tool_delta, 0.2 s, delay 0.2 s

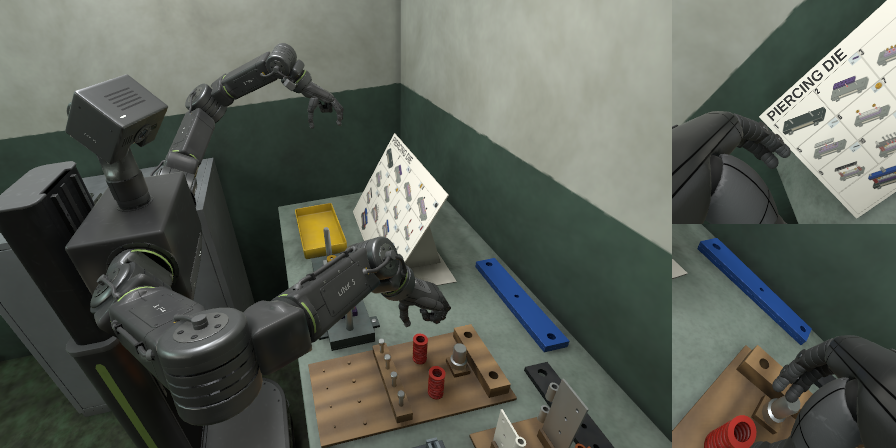R 114 563 517, 0 100 0, 98 0 20, 41, tips 13 12 104, 20 66 106, 5 66 105, -8 34 56, -18 33 50. L -62 346 1079, 0 100 0, -98 0 -19, 65, tips 13 0 104, 20 -78 105, 5 -78 105, -8 -34 56, -18 -33 50. Base. Camera 680, -5 54 84, 100 9 0

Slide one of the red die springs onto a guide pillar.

R501500529499500501499t500500500i500501499m500499500r500500500l500500500 L500500500500500500501t500501500i500499500m500500500r500500499l500500499 B500500500
